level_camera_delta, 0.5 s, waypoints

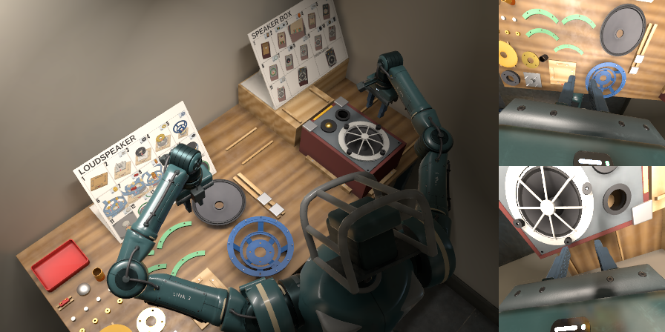R 430 1214 1124, -1 100 -1, -55 0 83, 47. L -153 1119 685, 0 100 1, 80 0 60, 26. Base. Camera 1430, 0 81 59, 100 0 0

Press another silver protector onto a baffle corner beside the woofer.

R499500500500500500500 L499500501 B484518474
